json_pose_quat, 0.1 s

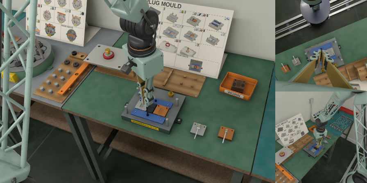R 558 -121 906, 1 0 -100, 49 87 0, 3. Base. Camera -55 -458 1672, 60 36 -72, 44 -90 -9
{"arm": {"position": [0.558, -0.121, 0.906], "rotation": [0.002, 0.255, 0.967, 0.002], "gripper": 0.003}, "base": [0.000, 0.000, 0.000]}

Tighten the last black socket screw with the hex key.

{"arm": {"position": [0.557, -0.122, 0.905], "rotation": [0.000, 0.427, 0.904, 0.001], "gripper": 0.000}}
